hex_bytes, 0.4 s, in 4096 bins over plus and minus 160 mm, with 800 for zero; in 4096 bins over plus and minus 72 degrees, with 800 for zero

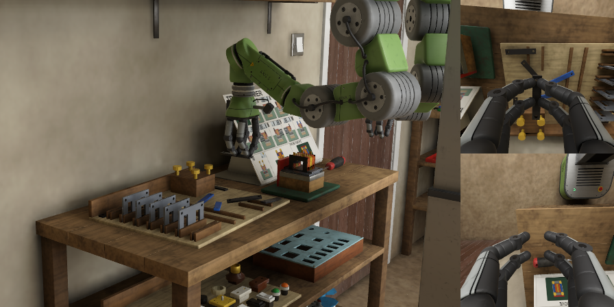R 501 400 2103, 0 100 0, -60 0 -80, 22, tips 18 -19 146, 18 19 147, -18 19 147, -18 -19 146. L 40 380 1691, 1 100 -2, -56 -1 -83, 1, tips 18 6 145, 18 -10 145, -18 -10 145, -18 9 145. Base. Camera 536, 0 22 97, 100 -2 0

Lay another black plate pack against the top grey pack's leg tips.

8007FC802800800800D348008008008008008008008008008008008009A23C57C6800800800FFF800800800800800800800800800800800800800800800
